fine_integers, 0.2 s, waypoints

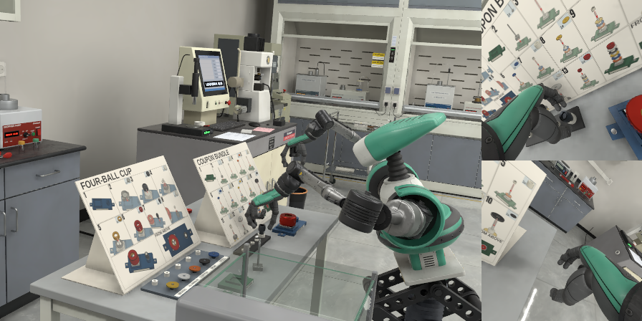R 483 -288 172, 0 1 -100, 94 -35 0, 50, tips 15 14 125, 24 80 126, 6 80 126, -10 40 66, -21 39 60. L 557 141 51, 0 1 -100, -99 10 0, 36, tips 15 -21 124, 24 -72 125, 6 -72 125, -10 -40 66, -22 -40 59. Base. Camera 433 1820 612, 12 -97 -20, -99 -14 7
48278,-28826,17239,-25779,-17901,-124,5020,1469,1444,12467,2410,7979,12598,604,7950,12554,-981,4017,6568,-2128,3883,5957,55665,14139,5051,-21011,23242,83,3607,1548,-2078,12411,2377,-7195,12502,592,-7175,12502,-978,-4035,6611,-2156,-3958,5903,0,0,0

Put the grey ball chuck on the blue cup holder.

48273,-28826,17244,-25781,-17901,-123,5028,1470,1410,12469,2408,7910,12599,601,7956,12550,-988,4034,6549,-2098,3886,5958,55685,14097,4809,-21054,23096,70,3229,1547,-2463,12409,2336,-6965,12460,592,-7005,12499,-980,-4040,6519,-2112,-3959,5912,5,-5,-3
